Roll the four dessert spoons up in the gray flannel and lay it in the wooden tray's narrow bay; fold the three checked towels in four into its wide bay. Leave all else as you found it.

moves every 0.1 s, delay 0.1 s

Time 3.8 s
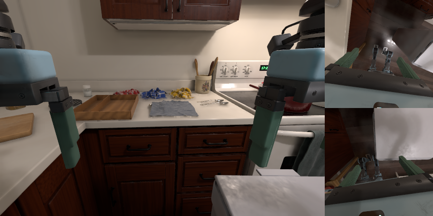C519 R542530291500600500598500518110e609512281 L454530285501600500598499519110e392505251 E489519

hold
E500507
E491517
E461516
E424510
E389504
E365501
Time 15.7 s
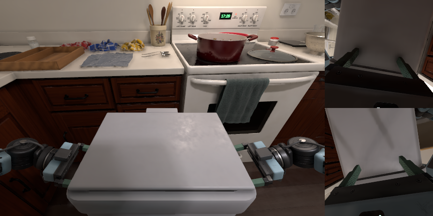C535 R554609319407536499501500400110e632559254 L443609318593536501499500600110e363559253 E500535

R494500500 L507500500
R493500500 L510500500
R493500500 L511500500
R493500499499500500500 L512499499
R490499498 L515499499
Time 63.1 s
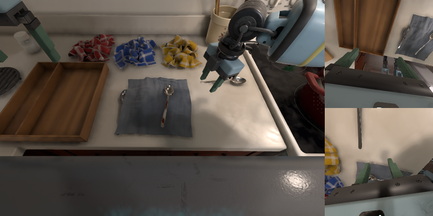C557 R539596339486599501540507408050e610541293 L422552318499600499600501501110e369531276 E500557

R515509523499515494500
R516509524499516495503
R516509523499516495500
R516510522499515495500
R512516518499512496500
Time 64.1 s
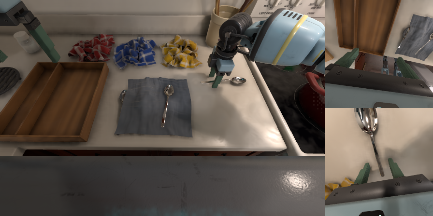C557 R551612356500600500500500400053e601545299 L422552318499600499600501501110e369531275 E500557

hold
R500500500
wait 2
R500500500500500500497
R500499500
R500499500500500500497
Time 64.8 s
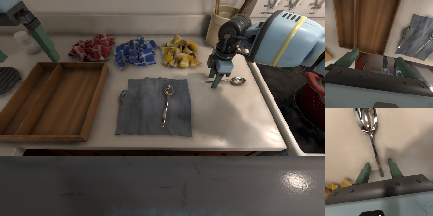C557 R551612356500600500500500400050e601545299 L422552318499600499600501501110e369531275 E500557

hold
R500500500500500500497
hold
R500500500500500500497
hold
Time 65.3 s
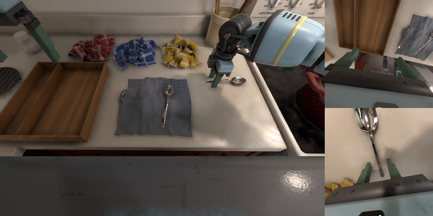C557 R551612356500600500500500400041e601545299 L422552318499600499600501501110e369531275 E500557

R500500500500500500497
hold
R500500500500500500497
hold
R500500500500500500497
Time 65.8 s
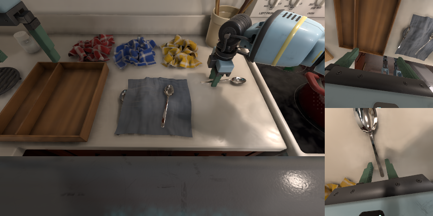C557 R551612356500600500500500400035e601545299 L422552318499600499600501501110e369531275 E500557

hold
R500500500500500500497
hold
R500500500500500500497
hold
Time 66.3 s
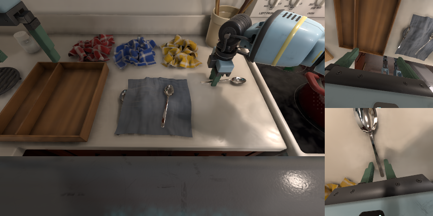C557 R551612356500600500500500400026e601545299 L422552318499600499600501501110e369531275 E500557

hold
R500500500500500500497
hold
R500500500500500500497
hold
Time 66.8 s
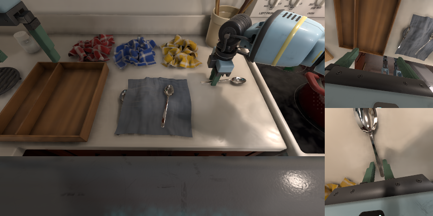C557 R551612356500600500500500400020e601545299 L422552318499600499600501501110e369531275 E500557

R500500500500500500497
hold
R500500500500500500497
hold
R500500500500500500497
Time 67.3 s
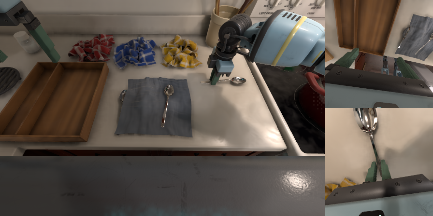C557 R551612356500600500500500400014e601545299 L422552318499600499600501501110e369531275 E500557

hold
R500500500500500500497
hold
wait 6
R500491500
R500481500
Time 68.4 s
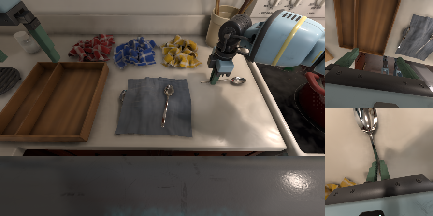C557 R551612356500600500500500400010e601545299 L422552318499600499600501501110e369531275 E500557

R497475497500498500500
R493477494500494500500
R488485490500490500500
R484495486500486500500
R481499485500484500500
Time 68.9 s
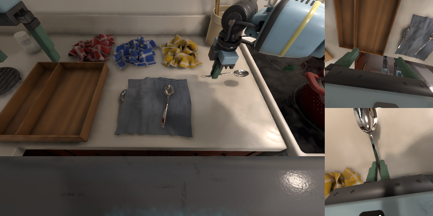C557 R548601354500600500509500400010e602541298 L422552318499600499600501501110e369531276 E500557

R481499485500484500500
R481499485500484500500
R482500485500485500500e494496503
R482500485499485500500
R482499485499484500500
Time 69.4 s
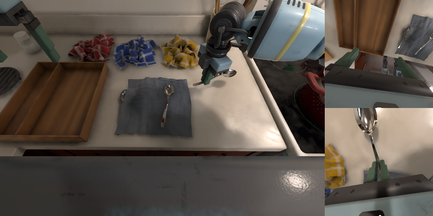C557 R537601345500600500541500409010e599540300 L422552318499600499600501501110e369531276 E500557

R481500484500484500500
R481500484500485500500
R481500485500485500500
R482499485500484500500
R482499485500484500500
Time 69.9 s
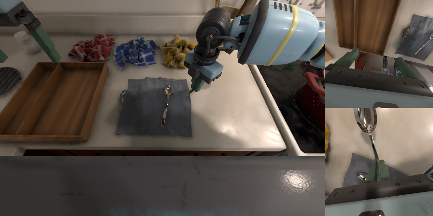C557 R527601337500600500564500423010e595540302 L422553318499600499600501501110e369531276 E500557

R481499485500485500500
R481500485500485500500
R482500485500484500500
R482500485500484500500
R482499485500485500500
